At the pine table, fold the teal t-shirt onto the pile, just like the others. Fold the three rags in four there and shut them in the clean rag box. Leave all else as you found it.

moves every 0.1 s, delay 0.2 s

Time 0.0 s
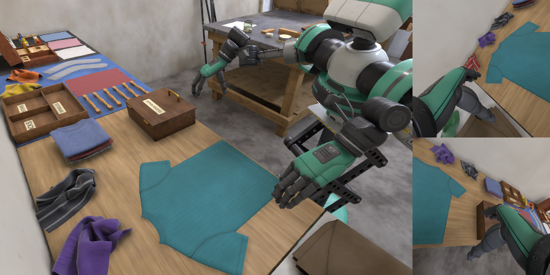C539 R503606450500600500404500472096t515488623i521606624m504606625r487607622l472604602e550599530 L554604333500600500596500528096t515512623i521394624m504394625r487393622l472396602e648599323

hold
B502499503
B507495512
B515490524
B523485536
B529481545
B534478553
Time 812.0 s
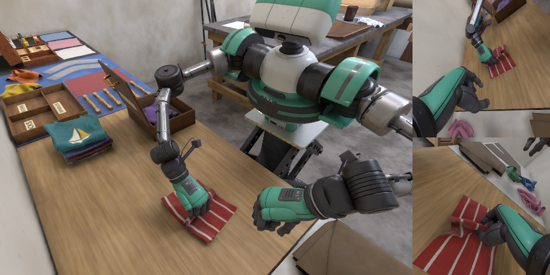C539 R496655353504600504573500431000t516540621i517556623m506544566r490540559l479540554e465593448 L535613315493600493588503452019t515477625i515429626m507456574r490460566l479461559e635584329

Rt499498501i499503501m500500509r500500507l500499506
Rt500506499i500497499m500500505r500501504l501500504
R499505501t501516495i502487495m500500501r500502500l501500500
Rt502525489i504477489m500500497r500500497
Rt505533481i507468481m500500497r500500497l500500498
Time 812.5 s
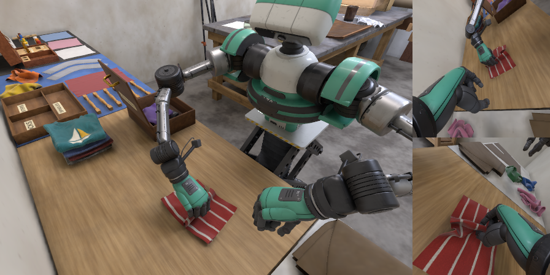C539 R496655353504600504573500431000t516540622i517556623m506544571r490540563l479540557e465593448 L535613315493600493588503452019t515477625i515429626m507456574r490460566l479461559e635584329

Rt505535479i507466479m500500497r500500497l500500498
R500504501t505536478i507465478m500500497l500501498
Rm500500497r500501497l500501498
Rt505536477i508464477m500500497l500501498
R500505500m500501498l500501498
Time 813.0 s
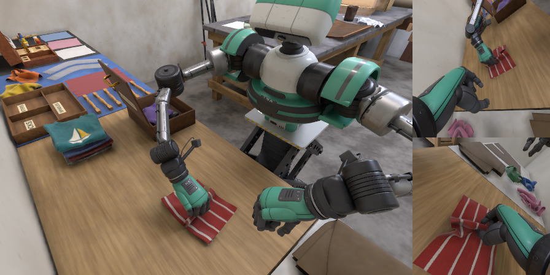C539 R496655353504600504573500431000t516542622i517556623m507544566r490541559l479540554e465593448 L535613315493600493588503452019t515477625i515429626m507456574r490460566l479461559e635584329

Rt505536477m500501498r499501498
R500504500
Rr499501499
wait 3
R500502500
R500499501
R499494501
R499489500
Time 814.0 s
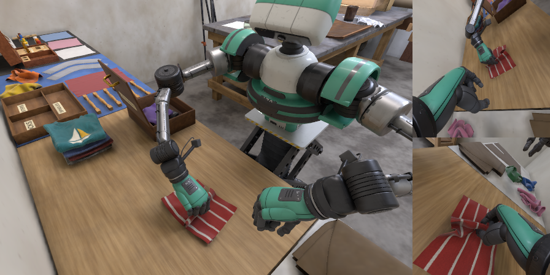C539 R496654353504600504573500431000t516542622i516557623m507545563r490543556l478542551e465593448 L535613315493600493588503452019t515477625i515429626m507456574r490460566l479461559e635584329

R500486500
R500486501
R499487501500500499500
R499487501
R500487500
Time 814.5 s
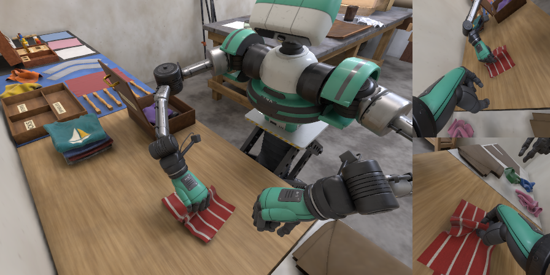C539 R496649353504600504573500431000t516542622i516557624m507545563r490543556l478542551e465591449 L535613315493600493588503452019t515477625i515429626m507456574r490460566l479461559e635584329

R500487500
R500490501499500500500
R500493501
R500496500500500500500
hold
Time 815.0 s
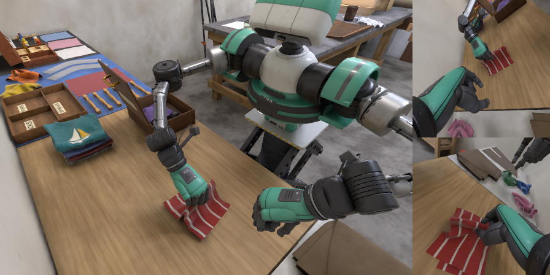C539 R495643353505600503573499431000t516543622i516557624m507545563r490543556l478542551e464589450 L535613315493600493588503452019t515477625i515429626m507456574r490460566l479461559e635584329

hold
hold
hold
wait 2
R500494501e499494500
R500488501
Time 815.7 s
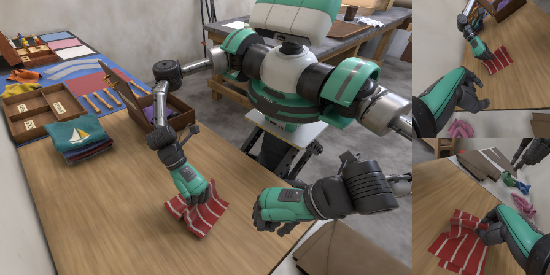C539 R495642353505600503573499431000t516543622i516557624m507545563r490543556l478542551e464588450 L535613315493600493588503452019t515477625i515429626m507456574r490460566l479461559e635584329

R499481501
R500477501
R500475501
R499475502
R499477503500500500500
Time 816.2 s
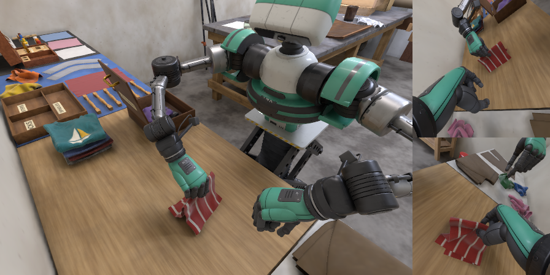C539 R495635354505600503573499431000t516543622i516557624m507545563r490543556l478542551e463585450 L535613315493600493588503452019t515477625i515429626m507456574r490460566l479461559e635584329

R499477504e498487505
R499477507500501501500
R498476510500502501500
R497477513500502501500
R496479515500502501500
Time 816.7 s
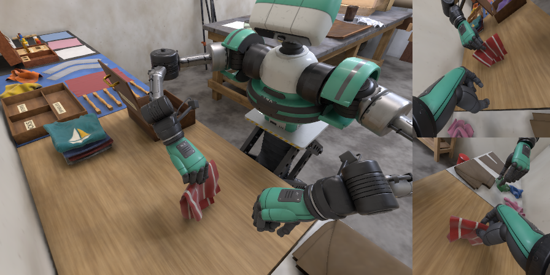C539 R495621356504600503572499431000t516543622i516557624m507545563r490543556l478542551e462579453 L535613315493600494588503452019t515477625i515429626m507456574r490460566l479461559e635584329

R496481516500502500500
R496483517500502500500
R496487518500502501500
R496489518e497493519
R495490519e497495521
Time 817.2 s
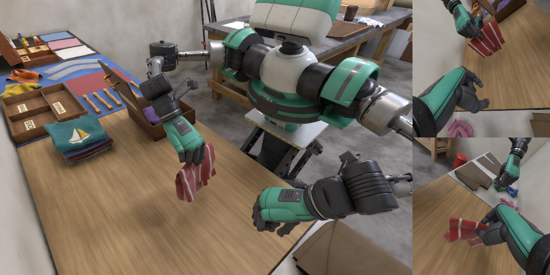C539 R492611364503600502569500428000t516543622i516557624m507545563r490543556l478542551e460575461 L535613315493600494588503452019t515477625i515429626m507456574r490460566l479461559e635584329

R495491521500501500500e498495520
R494492522
R494491523
R495494524500500500500
R494494524499501501500
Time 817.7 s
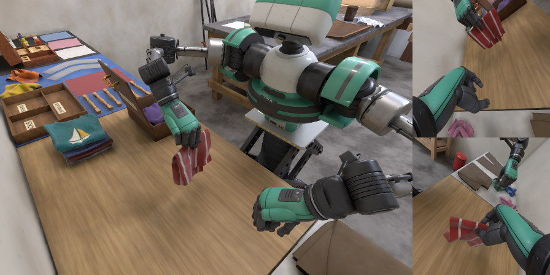C539 R489606375502600502568500427000t516543622i516557624m507545563r490543556l478542551e458572472 L535613315493600493588503452019t515477625i515429626m507456574r490460566l479461559e635583329

R493494524
R493494525
R494495525
R494496525500501500500
R494496524
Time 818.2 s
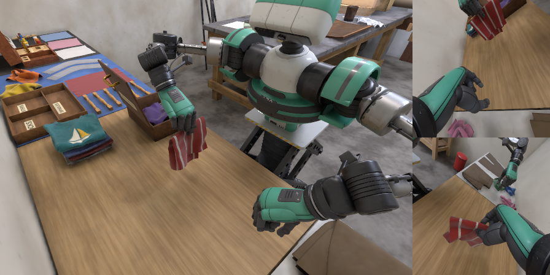C539 R485603388501600500567500426000t516543622i516557624m507545563r490543556l478542551e458573485 L535613315493600494588503452019t515477625i515429626m507456574r490460566l479461559e635583329

R494496523
R494497523
R495498523e507497524
R495497523e508497524
R494497524e508500521
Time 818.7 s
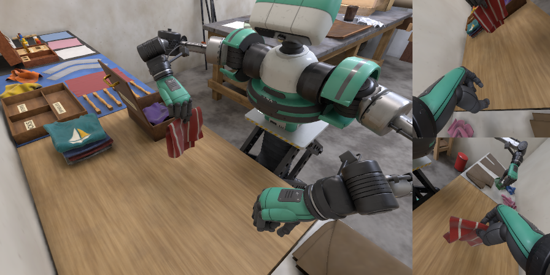C539 R481602401501600500567500425000t516543622i516557624m507545563r490543556l478542551e460574497 L535613315493600494588503452019t515477625i515429626m507456574r490460566l479461559e635583329

R494497524e508504520
R494498523e508504519
R493497523e510503521
R494498523e511500521
R495498524e511501519
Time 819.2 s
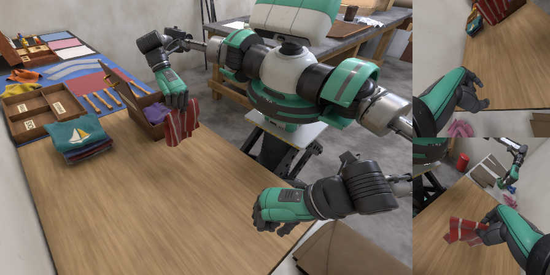C539 R477600413500600500567500425000t516543622i516557624m507545563r490543556l478542551e464574509 L535613315493600494588503452019t515477625i515429626m507456574r490460566l479461559e635584329

R494498524
R494499524
R494499522500500500500
R495499519
R497499514
